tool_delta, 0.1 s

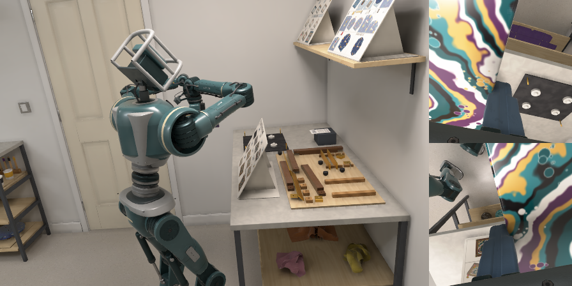R -128 454 1565, 0 100 0, 2 0 100, 0. L -125 455 1822, 35 94 0, 2 -1 100, 0. Base. Camera 770, -3 33 94, 99 11 0

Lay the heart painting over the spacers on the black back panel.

R500500500500500500501 L500499499 B503502500
